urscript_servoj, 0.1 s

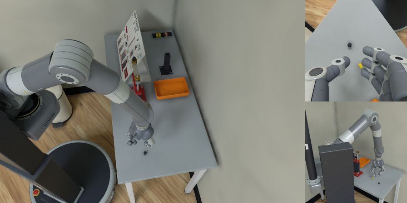R joints 82 47 15 112 -33 28 -132, 227 -454 874, 0 1 -100, 24 97 1, 26, tips 0 -26 176, 30 23 178, 0 24 178, -30 23 178. Torso joints 874. Base. Camera -208 -671 1981, 51 20 -84, 40 -92 3
servoj([1.4385, 0.8176, 0.2541, 1.9632, -0.5701, 0.4938, -2.3077])
rq_move(211)
set_thumb([0.000, -0.026, 0.176])
set_index([0.030, 0.023, 0.178])
set_middle([0.000, 0.024, 0.178])
set_ring([-0.030, 0.023, 0.178])
set_torso([0.874])
set_base([0.000, 0.000, 0.0000])

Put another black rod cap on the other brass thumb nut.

servoj([1.4389, 0.9205, 0.2229, 1.8975, -0.6003, 0.4411, -2.3160])
set_index([0.030, 0.024, 0.178])
set_ring([-0.030, 0.024, 0.178])
set_base([0.000, 0.000, 0.0001])
